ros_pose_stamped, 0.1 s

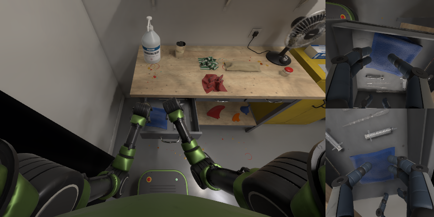R 524 -45 882, 1 5 -100, -99 17 0, 32, tips 0 -25 145, 12 24 146, -12 24 146. L 514 102 861, 2 -5 -100, 100 3 2, 33, tips 0 25 145, 12 -24 147, -12 -24 147. Base. Head 0 58. Camera 102 0 1645, 53 0 -85, 0 -100 0
right_pose: {position: {x: 0.5242, y: -0.0455, z: 0.8821}, orientation: {x: -0.643, y: 0.765, z: 0.017, w: 0.018}}
right_gripper: {position: 0.0318}
right_thumb: {thumb_x: 0.0000, thumb_y: -0.0250, thumb_z: 0.1452}
right_index: {index_x: 0.0115, index_y: 0.0238, index_z: 0.1464}
right_middle: {middle_x: -0.0115, middle_y: 0.0238, middle_z: 0.1463}
left_pose: {position: {x: 0.5143, y: 0.1022, z: 0.8608}, orientation: {x: 0.697, y: 0.717, z: -0.011, w: 0.024}}
left_gripper: {position: 0.0326}
left_thumb: {thumb_x: 0.0000, thumb_y: 0.0255, thumb_z: 0.1452}
left_index: {index_x: 0.0115, index_y: -0.0242, index_z: 0.1467}
left_middle: {middle_x: -0.0115, middle_y: -0.0243, middle_z: 0.1470}
base: {forward: 0.0000, left: 0.0000, turn_left: 0.000}
head: {pan: 0.001, tilt: 1.013}

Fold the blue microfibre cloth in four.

right_pose: {position: {x: 0.5111, y: -0.0322, z: 0.8625}, orientation: {x: -0.640, y: 0.768, z: 0.020, w: 0.021}}
right_gripper: {position: 0.0319}
right_thumb: {thumb_x: 0.0000, thumb_y: -0.0251, thumb_z: 0.1452}
right_index: {index_x: 0.0115, index_y: 0.0239, index_z: 0.1463}
right_middle: {middle_x: -0.0115, middle_y: 0.0239, middle_z: 0.1462}
left_pose: {position: {x: 0.5143, y: 0.0982, z: 0.8432}, orientation: {x: 0.709, y: 0.704, z: -0.012, w: 0.036}}
left_gripper: {position: 0.0327}
left_index: {index_x: 0.0115, index_y: -0.0243, index_z: 0.1466}
left_middle: {middle_x: -0.0115, middle_y: -0.0244, middle_z: 0.1470}
base: {forward: 0.0001, left: 0.0000, turn_left: 0.000}
